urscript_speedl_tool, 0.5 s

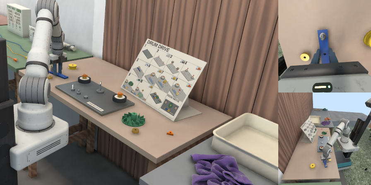R -423 703 1821, 0 100 0, 57 0 82, 28. Camera 706, 4 39 92, 99 -11 0

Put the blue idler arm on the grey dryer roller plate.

speedl(in_tool([-0.083, -0.035, -0.128, 0.00, 0.00, -0.53]), a=5)
rq_move(255)
